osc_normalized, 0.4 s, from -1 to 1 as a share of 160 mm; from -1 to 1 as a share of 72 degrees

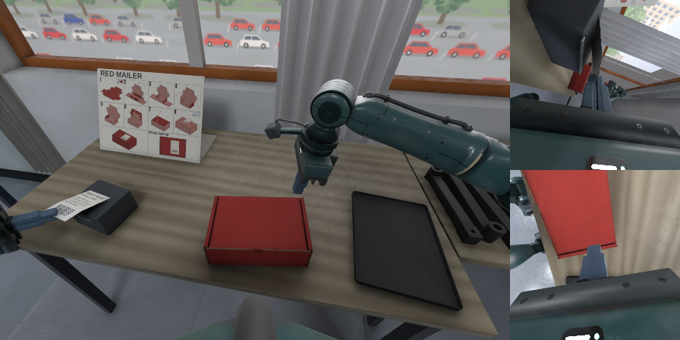R 468 -97 169, 7 13 -99, 100 -2 7, 0. L 438 473 109, 51 -85 -13, 16 -6 99, 0. Base. Head 0 41. Camera 113 0 533, 75 0 -66, 0 -100 0

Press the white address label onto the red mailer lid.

[0.000, 0.000, 0.000, 0.000, 0.000, 0.000, 1.00, -0.002, -0.308, 0.213, 0.015, -0.019, -0.030, 1.00, 0.000, 0.000, 0.000, 0.000, 0.000]
